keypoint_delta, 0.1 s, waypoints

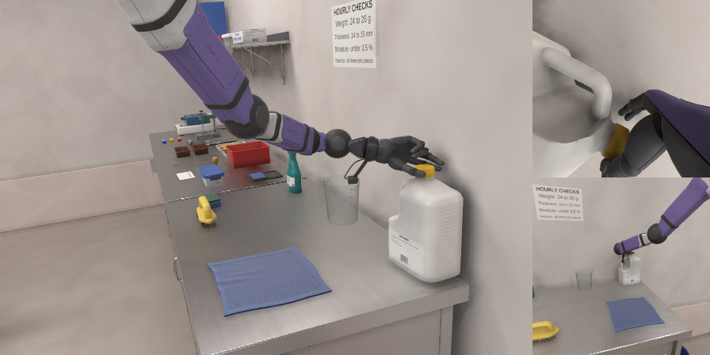R 379 316 1007, 66 26 -71, 73 1 68, 73, tips 15 4 122, 24 91 122, 7 91 123, -9 31 78, -19 32 70. Base. Camera 579, -2 29 96, 100 8 0

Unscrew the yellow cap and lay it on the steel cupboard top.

R501500501502502504496500497t504502500i500501500m500500500r500500500l501500501 B500500500
